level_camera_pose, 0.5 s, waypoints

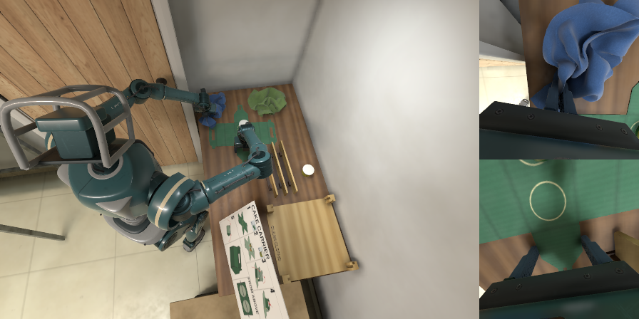R 71 1167 581, 0 100 0, 100 0 8, 83. L -141 1160 808, 1 96 27, 100 2 -9, 5. Base. Camera 1179, 4 91 41, 100 -4 0
R518792395500600500600500508083 L465790452501596527600502491005 B500500500

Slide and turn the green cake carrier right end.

R523792390500600499598500521075 L465790452501596527600502491000
